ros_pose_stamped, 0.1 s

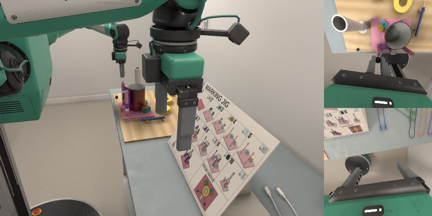R 425 -549 384, 0 0 -100, 0 -100 0, 110. L 444 296 193, 1 0 -100, -18 -98 0, 15. Base. Camera 312 -871 579, 26 86 -44, 96 -28 2
right_pose: {position: {x: 0.4247, y: -0.5486, z: 0.3842}, orientation: {x: -1.000, y: 0.000, z: 0.001, w: 0.001}}
right_gripper: {position: 0.1100}
left_pose: {position: {x: 0.4442, y: 0.2957, z: 0.1934}, orientation: {x: -0.996, y: 0.092, z: -0.004, w: 0.001}}
left_gripper: {position: 0.0149}
base: {forward: 0.0000, left: 0.0000, turn_left: 0.000}

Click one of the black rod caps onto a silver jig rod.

right_pose: {position: {x: 0.4244, y: -0.5486, z: 0.3843}, orientation: {x: -1.000, y: 0.000, z: 0.000, w: 0.000}}
left_pose: {position: {x: 0.4444, y: 0.2930, z: 0.1859}, orientation: {x: -0.996, y: 0.092, z: -0.004, w: 0.001}}
left_gripper: {position: 0.0086}
base: {forward: 0.0000, left: 0.0001, turn_left: 0.000}
